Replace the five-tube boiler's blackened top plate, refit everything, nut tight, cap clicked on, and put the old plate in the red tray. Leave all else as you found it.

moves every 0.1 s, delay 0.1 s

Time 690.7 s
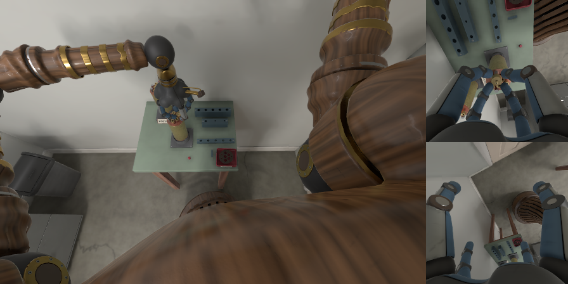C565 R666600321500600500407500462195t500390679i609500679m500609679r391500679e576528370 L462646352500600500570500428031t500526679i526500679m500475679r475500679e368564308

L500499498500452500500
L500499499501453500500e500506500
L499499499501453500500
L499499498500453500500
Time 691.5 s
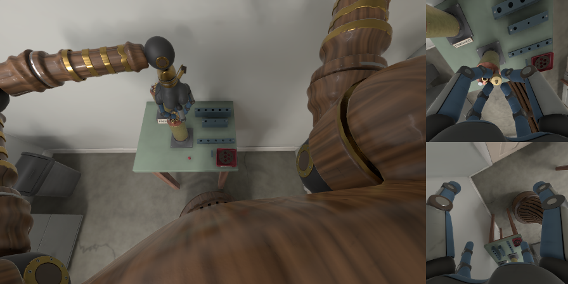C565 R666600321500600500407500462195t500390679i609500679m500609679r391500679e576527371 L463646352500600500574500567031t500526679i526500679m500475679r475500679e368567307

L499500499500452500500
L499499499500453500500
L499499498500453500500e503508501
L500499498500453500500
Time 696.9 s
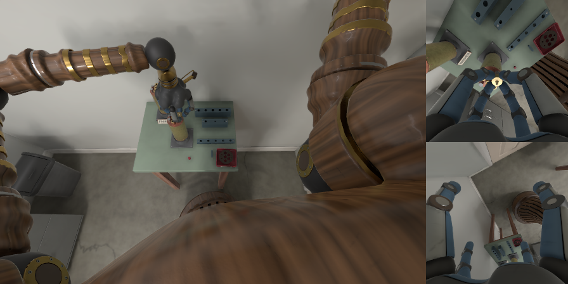C565 R666601321500600500407500462195t500390679i609500679m500609679r391500679e576528371 L462647352500600500596500473020t500520679i520500679m501480679r480500679e368566307

L500499498500547500500
L500499498500547500500
L499499499500547500500
L499499499500547500500e501501501
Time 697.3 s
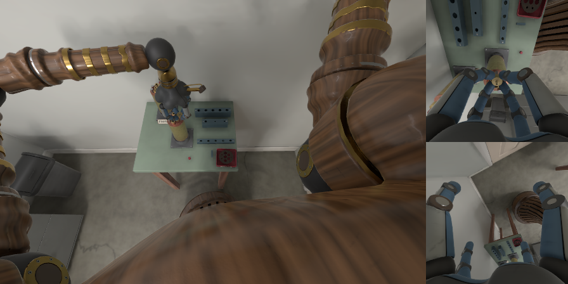C565 R666601321500600500407500462195t500390679i609500679m500609679r391500679e576528371 L462647352500600500555500416020t500520679i520500679m501480679r480500679e369563308

L500499498500548499500
L500498498500548499500
L499499498500547500500
L499499498500547500500
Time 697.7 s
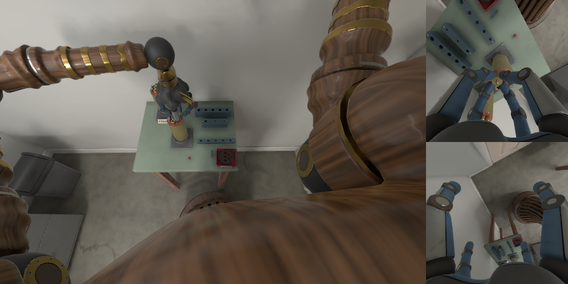C565 R666600321500600500407500462195t500390679i609500679m500609679r391500679e576527370 L463646352500600500486500401020t500520679i520500679m500480679r480500679e369562308

L500498499500547500500
L500498499501544500500
L499499499501538500500
L499498498500527500500
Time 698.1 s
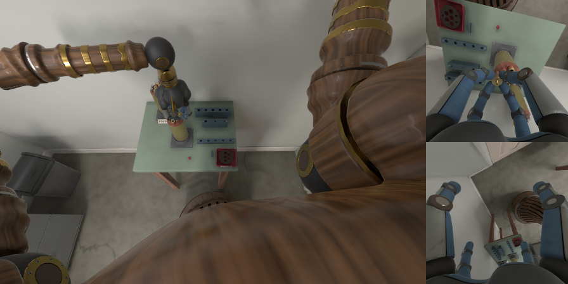C565 R666600321500600500407500462195t500390679i609500679m500609679r391500679e576528370 L462647352500600500428500430020t500520679i520500679m500480679r480500679e369561308

L499498498500512500500
hold
L500498499500500500500t500494497i492500496m498508496r508502496
hold
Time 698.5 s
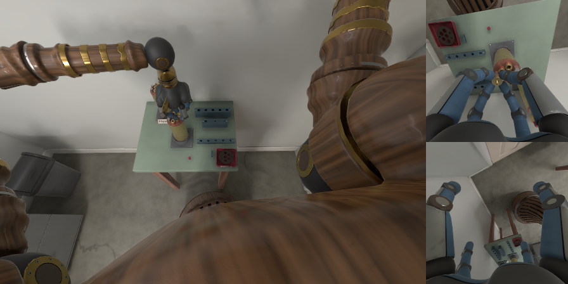C565 R666600321500600500407500462195t500390679i609500679m500609679r391500679e576528370 L462646352500600500421500438020t500520679i520500679m500480679r480500679e369560308

hold
Lm499508496
hold
L499498498
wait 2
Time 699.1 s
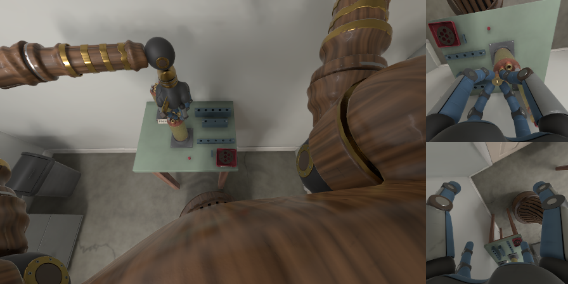C565 R666600321500600500407500462195t500390679i609500679m500609679r391500679e576528370 L462646352500600500421500438021t500520679i520500679m500480679r479500679e369560308

L500498498500499500500t500495498i494500497m500506497r507501497
L499498498500498500500t500498499i498500499m500502499r503500499
L499498499500498500500t500501500i501500500m500499500r499500500
L499499499500498500500i501500500m500499500
L499499498500497500500t500502500i502500500m500498500r498500500
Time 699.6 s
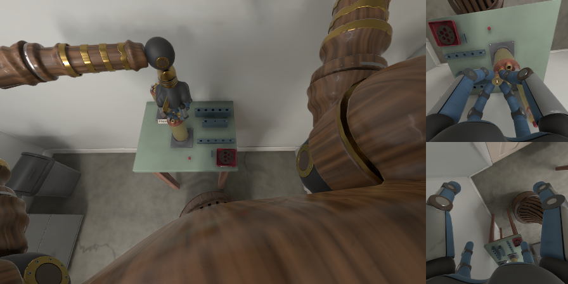C565 R666600321500600500407500462195t500390679i609500679m500609679r391500679e576528370 L462646352500600500423500436024t500522679i521500679m500478679r478500680e369560308

Lt500502500m500498500r498500500
L499499498501498500500t500504500i504500500m499496500r496500500
L499500499501496500500m500497500
L499500499500486500500e499507500
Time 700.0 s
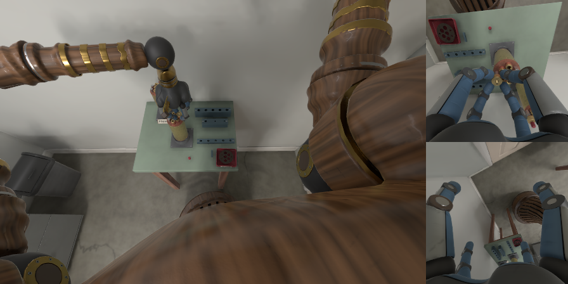C565 R666600321500600500407500462195t500390679i609500679m500609679r391500679e576528371 L462646352500600500425500433029t500524679i524500679m500476679r476500679e369560308

L500500498500474500500
L499499498500463500500
L499499499500456500500
L499499499500453500500
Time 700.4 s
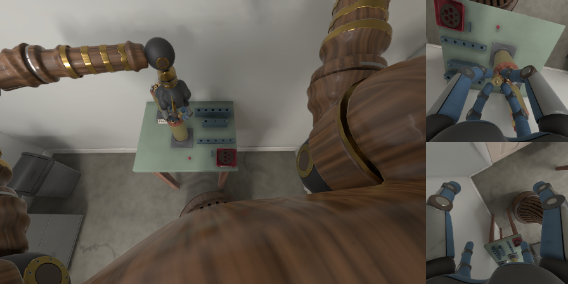C565 R666600321500600500407500462195t500390679i609500679m500609679r391500679e576528370 L462646352500600500461500408032t500526679i526500679m500474679r474500679e368562308

L500500498500453500500
L500500498500453500500
L499499498500452500500e500507500
L499499499500452500500
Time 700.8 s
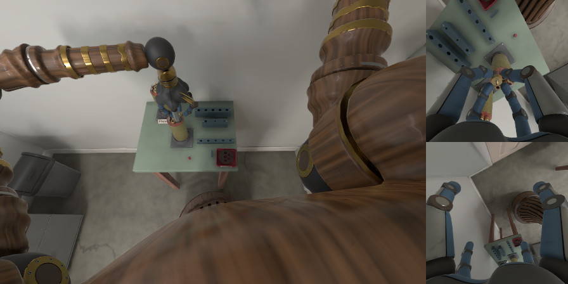C565 R666600321500600500407500462195t500390679i609500679m500609679r391500679e576528370 L462646352500600500540500408032t500526679i526500679m500474679r474500679e368563308

L499499498501453500500
L499499498501453500500
L500499498500453500500
L500499499500453500500e500509500
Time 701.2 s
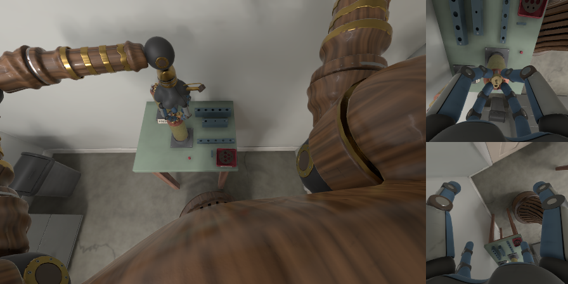C565 R666600321500600500407500462195t500390679i609500679m500609679r391500679e576527371 L462646352500600500591500458032t500526679i526500679m500474679r474500679e368564308

L499499499500453500500
L499500498500453500500
L499500498500452500500
L500499499501452500500
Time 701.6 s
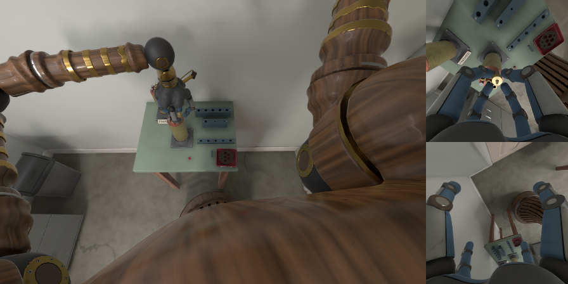C565 R666601321500600500407500462195t500390679i609500679m500609679r391500679e576528371 L462647352500600499596500528032t500526679i526500679m500474679r474500679e368567307

L500499499501453500500
L499500498500453500500
L499500498500453500500
L499499498500453500500e502507501
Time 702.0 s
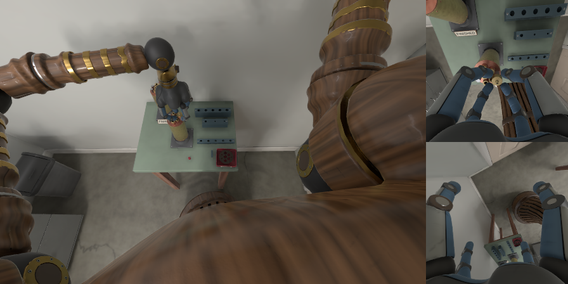C565 R666601321500600500407500462195t500390679i609500679m500609679r391500679e576528371 L462647352500600500554500584032t500526679i526500679m500474679r474500679e368569307

L499499498500453500500
L500499498500453500500
L500499499500452500500e501508500
L500500499500452500500
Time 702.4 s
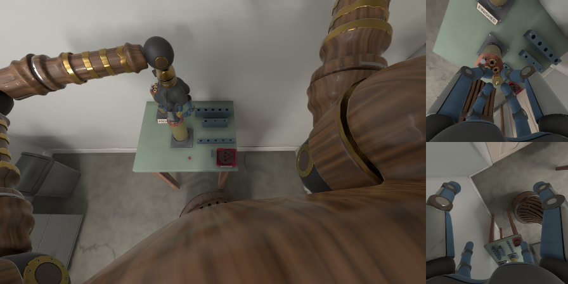C565 R666600321500600500407500462195t500390679i609500679m500609679r391500679e576527370 L462646352500600500484500599032t500526679i526500679m500474679r474500679e368571307

L499500499500453500500
L499499498500453500500
L499499498500453500500
L500499498500453500500e503510501
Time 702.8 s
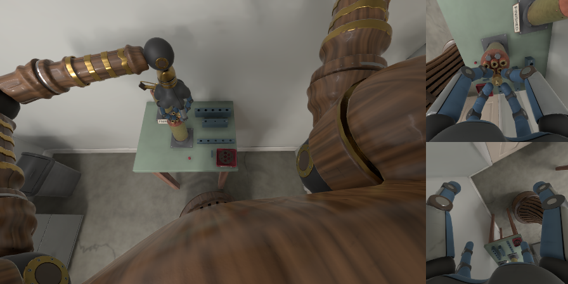C565 R666600321500600500407500462195t500390679i609500679m500609679r391500679e576528371 L462647352500600500429500570032t500526679i526500679m500474679r474500679e368574306

L500499499500453500500
L500499499500456500500
L499500498499463500500
L499500498499474500500
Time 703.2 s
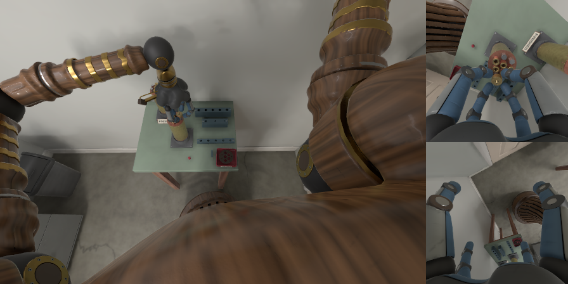C565 R666600321500600500407500462195t500390679i609500679m500609679r391500679e576527370 L462646352500600500401500510032t500526679i526500679m500474679r474500679e368577306

L499499499500487500500
hold
hold
hold
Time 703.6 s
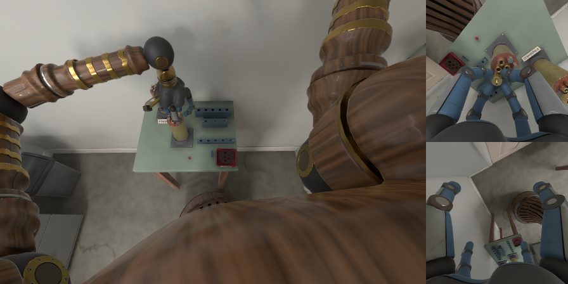C565 R666600321500600500407500462195t500390679i609500679m500609679r391500679e576527371 L462646352500600500400500493032t500526679i526500679m500474679r474500679e368578306

hold
hold
hold
L499500498
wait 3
L500500499500501500500t500494500i494500500m500506500r506500500
L500500499500502500500
L499499498500502500500t500494499i494500499r507500499
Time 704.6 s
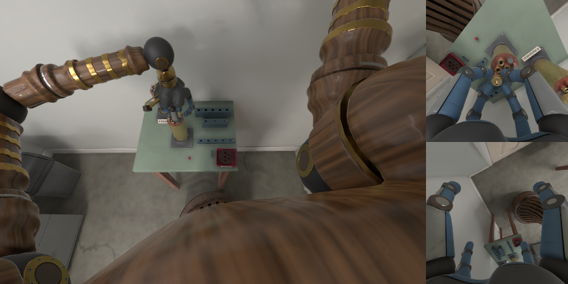C565 R666600321500600500407500462195t500390679i609500679m500609679r391500679e576527371 L462646352500600500400500494027t500523680i524500680m500476679r476500680e368578306

L499499498500502500500t500496499i493500499r507500499
L499499498501502500500t500496498i496500498m500505498r505500498
L499499499501503500500t500494497i491500496m500510495r509500495
L499500499500503500500t500491495i487500492m500514492r513500492
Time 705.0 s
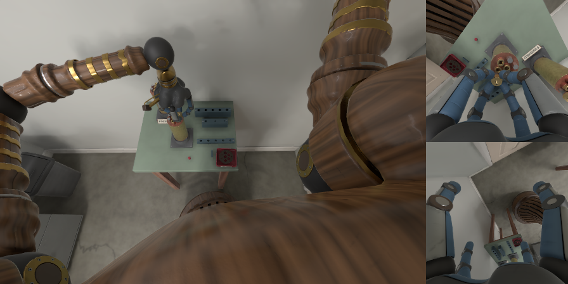C565 R666600321500600500407500462195t500390679i609500679m500609679r391500679e576527370 L462646352500600500400500497022t500520679i521500680m500478680r479500680e368578306

L500499499500504500500r513500492
L500499498500514500500r513500493
L499499498500526500500
L499498498500537500500i488500494
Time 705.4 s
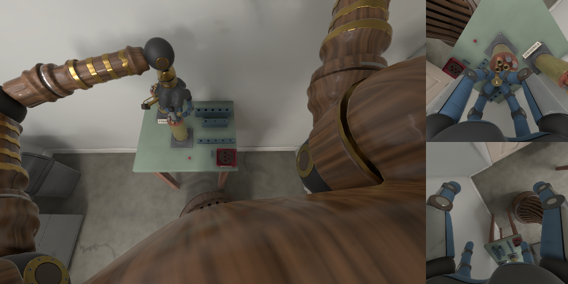C565 R666600321500600500407500462195t500390679i609500679m500609679r391500679e576527370 L462647352500600500401500514020t500519679i520500679m500479679r480500679e368576306

L500498498500544500500
L500498498500546500500e500496501
L499498499500547500500
L499498499500548500500
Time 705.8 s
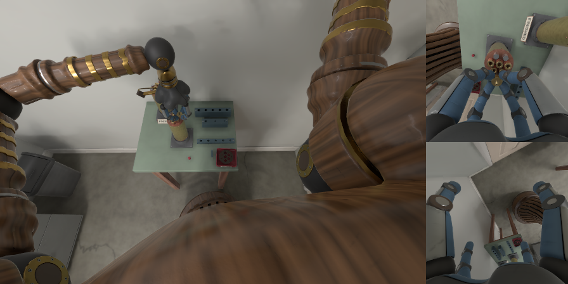C565 R666600321500600500407500462195t500390679i609500679m500609679r391500679e576528370 L462647352500600500430500571020t500519679i520500679m500479679r480500679e368574307

L499498498501548499500
L499498498501547499500
L499498498500547500500
L499498498500547500500
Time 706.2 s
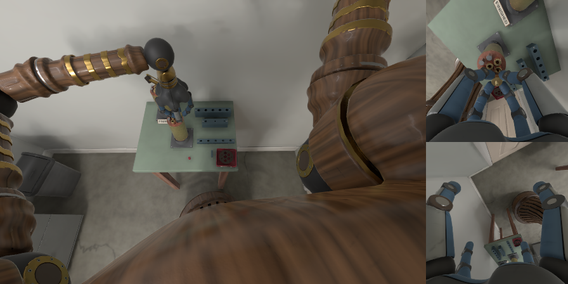C565 R666600321500600500407500462195t500390679i609500679m500609679r391500679e576528370 L462647352500600500495500600020t500519679i520500679m500479679r480500679e368570307

L500498498500547500500e502498502
L499498498500547500500
L499498498500548499500
L499498498500548499500
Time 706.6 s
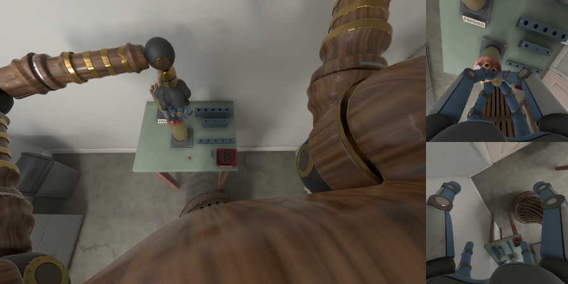C565 R666600321500600500407500462195t500390679i609500679m500609679r391500679e576527370 L462646352500600500562500579021t500519679i520500679m500479679r480500679e368568307

L499498498500547500500
L499498498500547500500
L499498499500547500500
L499498499500547500500
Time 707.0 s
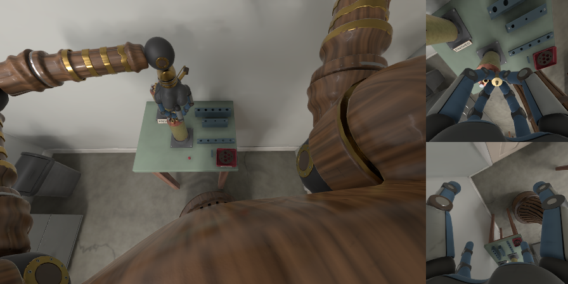C565 R666600321500600500407500462195t500390679i609500679m500609679r391500679e576527370 L462646352500600500600500509021t500520679i520500679m500479679r480500679e368565307

L499498498500548500500
L499498498500548499500
L499498498500547499500
L499498499500547500500e501501501
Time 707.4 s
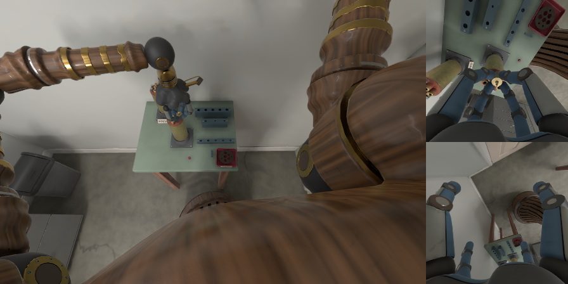C565 R666600321500600500407500462195t500390679i609500679m500609679r391500679e576527370 L462646352500600500581500441021t500520679i520500679m501479679r480500679e368563307

L499498499501547500500
L499498498500547500500
L499498498500548500500
L500498499500548500500
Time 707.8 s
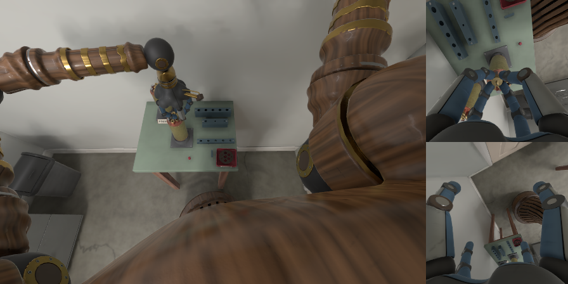C565 R666600321500600500407500462195t500390679i609500679m500609679r391500679e576527370 L462647352500600500522500402020t500520679i520500679m501479679r480500679e368563307

L499498499500547500500
L499498498500547500500
L499498498501547500500
L500498499501544500500
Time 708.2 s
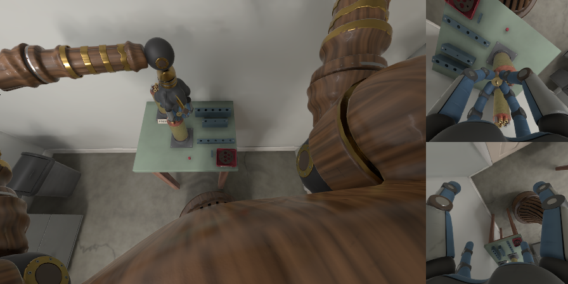C565 R666600321500600500407500462195t500390679i609500679m500609679r391500679e576527370 L462647352500600500460500408020t500519679i520500679m501479679r480500679e368561308

L500498499500538500500i488498494m498513494r512499494
L500498499500527500500
L499498498500512500500
L499498498
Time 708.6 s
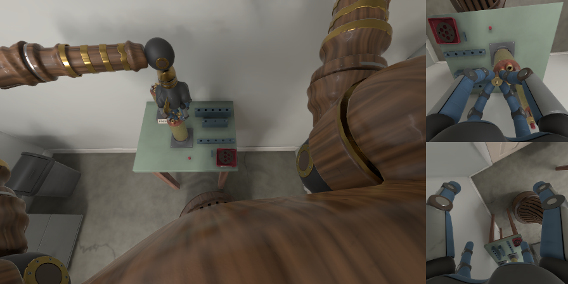C565 R666600321500600500407500462195t500390679i609500679m500609679r391500679e576527370 L462647352500600500421500438021t500519679i520499679m500479679r480500679e369560308

L499498498500500500500
Le501505501
hold
L500498499
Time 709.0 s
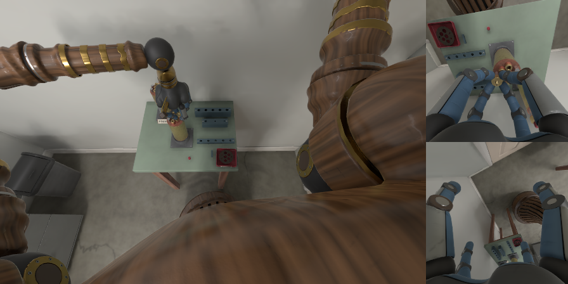C565 R666601321500600500407500462195t500390679i609500679m500609679r391500679e576528370 L462647352500600500421500438021t500519679i520499679m500479679r479500679e368562308

Lt500496498i493500497m500507497r507499497
L500498498500499500500t500499500i499500500m500501500r501500500
L499498498500498500500t500501500i501500500m500499500r499500500
L499499498501497500500t500502500i501500500m500499500r499500500
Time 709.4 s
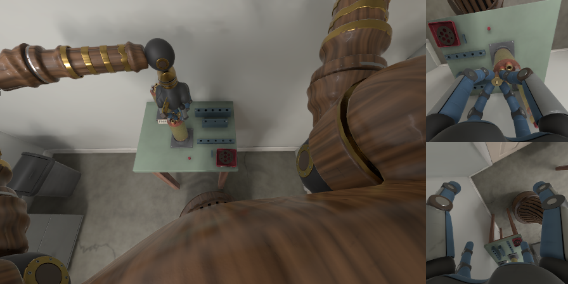C565 R666601321500600500407500462195t500390679i609500679m500609679r391500679e576528371 L462647352500600500422500437023t500520679i521499680m500478680r478500680e368562308

L499499498501497500500t500502499i502500499m500498499r498500499
L499499498500498500500t500503499i503500499m500497499r497500499
L500500498500498500500t500504499i504500499m500496499r496500499
L500500498500498500500t500503500m500498500r497500500
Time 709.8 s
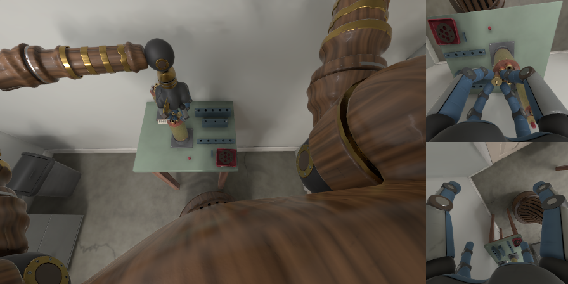C565 R666601321500600500407500462195t500390679i609500679m500609679r391500679e576528371 L462647352500600500425500434030t500525678i524500678m500475679r475500679e368562308

L499500498500492500500
L499499499500481500500
L500499499500470500500
L500499498500460500500
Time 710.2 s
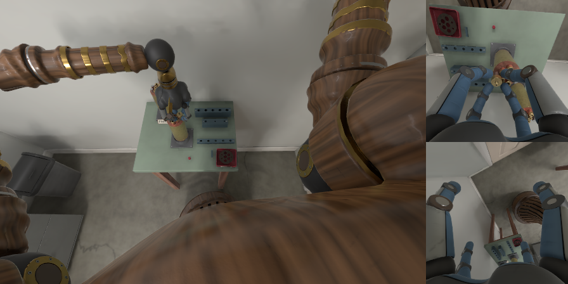C565 R666601321500600500407500462195t500390679i609500679m500609679r391500679e576528371 L462647352500600500445500416032t500525679i526500678m500474679r474500679e368562308

L499499498500454500500
L499499498500453500500
L499500499500453500500e500508500
L499500499500453500500
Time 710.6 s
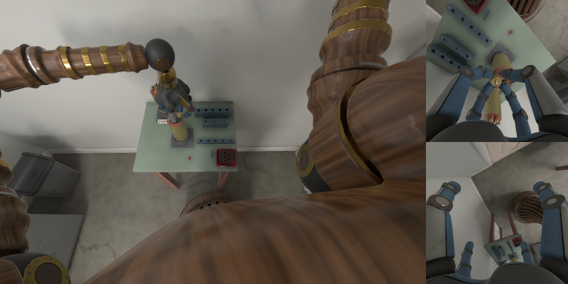C565 R666601321500600500407500462195t500390679i609500679m500609679r391500679e576528371 L462647352500600500512500401032t500525679i526500678m500474679r474500679e368563308

L499500498500453500500
L500499498500452500500
L500499498500452500500
L499499498501453500500
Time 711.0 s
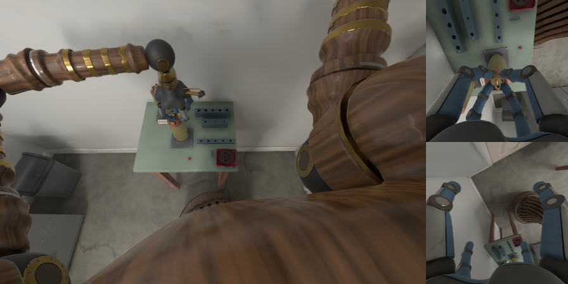C565 R666601321500600500407500462195t500390679i609500679m500609679r391500679e576528371 L462648352500600499575500434032t500525679i526500678m500474679r474500679e368565308

L499499499501453500500
L499499499500453500500
L499500498500453500500e502509501
L500500498500453500500
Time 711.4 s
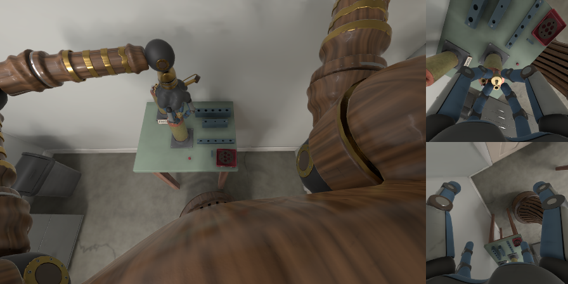C565 R666600321500600500407500462195t500390679i609500679m500609679r391500679e576527371 L462647352500600500600500508032t500525679i526500678m500474679r474500679e368566307

L500499498500453500500
L499498499500452500500
L499500499500452500500
L499500498500453500500e501509500
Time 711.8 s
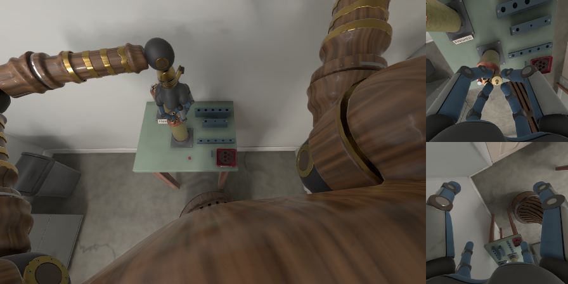C565 R666600321500600500407500462195t500390679i609500679m500609679r391500679e576528371 L462647352500600500569500572032t500525679i526500678m500474679r474500679e368568307

L500499498500453500500
L500499498500453500500
L499499499500453501500
L499499499500453501500
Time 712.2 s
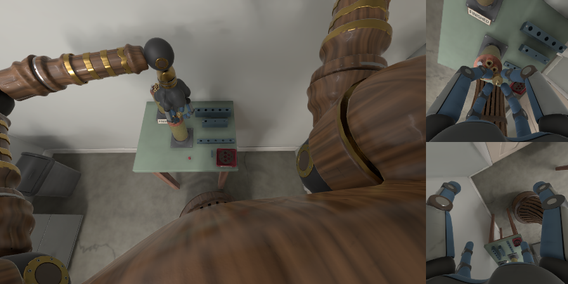C565 R666600321500600500407500462195t500390679i609500679m500609679r391500679e576528371 L462647352500600500504500600032t500525679i526500678m500474679r474500679e368571307

L500499498500453500500e501508500
L500500498500453500500
L499500498500452500500
L499500499500452500500e502510500
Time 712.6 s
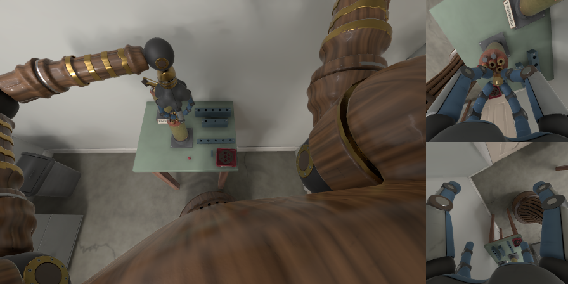C565 R666600321500600500407500462195t500390679i609500679m500609679r391500679e576528370 L462647352500600500444500583032t500525679i526500678m500474679r474500679e368573306

L499499499500453500500
L500499498500453501500
L500499498500453501500
L500500499500459500500
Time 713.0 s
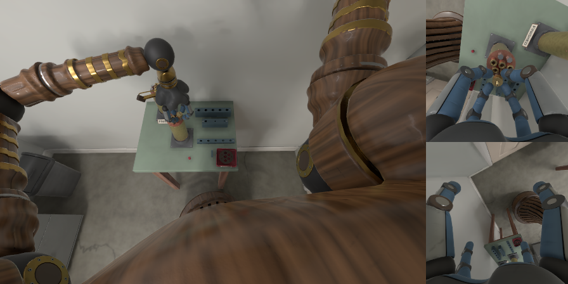C565 R666600321500600500407500462195t500390679i609500679m500609679r391500679e576528371 L462647352500600500402500518032t500525679i526500678m500474679r474500679e368577306

L499500499500466500500e500509499
L499499498500479500500
hold
hold
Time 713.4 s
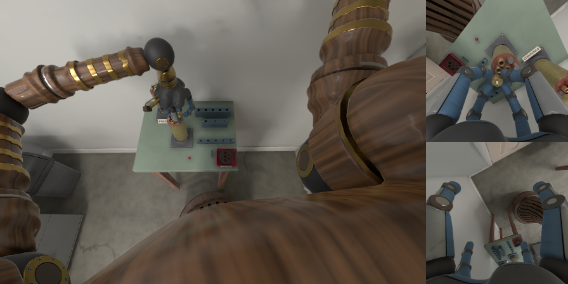C565 R666600321500600500407500462195t500390679i609500679m500609679r391500679e576527371 L462647352500600500400500493032t500525679i526500678m500474679r474500679e368579306

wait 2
Lt500496501i497500501m500505500r505500500
L499500499500502500500i496500501
L499500499500503500500t500495500i495500500m500506500r506500500
Lt500494500i494500500m500506500r506500500
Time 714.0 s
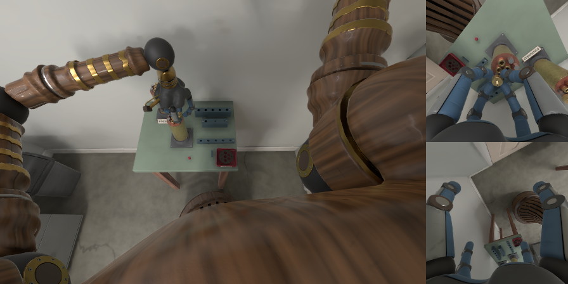C565 R666600321500600500407500462195t500390679i609500679m500609679r391500679e576527371 L462647352500600500400500495024t500522679i522500679m500478679r478500679e368579306

L499499498500502500500t500496499i494500499m500501499r500500499
L499499498500503500500t500498499i498500499m500504498r503500498
Lt500495496i494501496m500509495r508500495
L500499499501504500500t500493496i490501494m500513494r514500494
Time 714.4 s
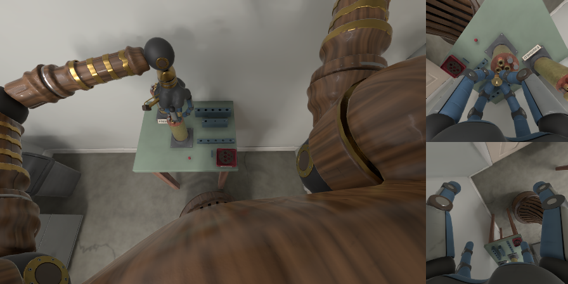C565 R666600321500600500407500462195t500390679i609500679m500609679r391500679e576527371 L462647352500600500400500498022t500520679i520499679m500479680r478500679e368578306

L500499498501514500500i492501496m500511495r511500496
L499499498500526500500t500494497
L499499498500537500500t500493497i492500496r510499495
L499499498500544500500t500492496i490501495m500512494r512499494
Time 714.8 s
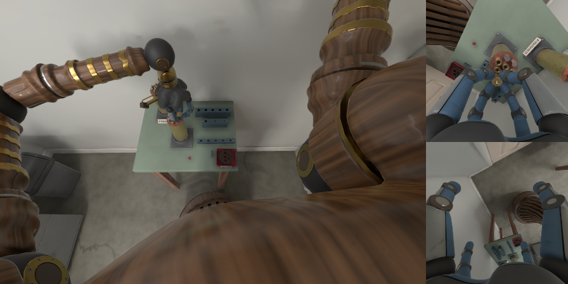C565 R666600321500600500407500462195t500390679i609500679m500609679r391500679e576527370 L462647352500600500404500526021t500520679i520500679m500480679r479501680e368576306

L500499498500547500500t500491495i489501494m501513493r513499493
L500499498500547500500e500496501
L499499498500547500500
L499498498500548500500r513498493
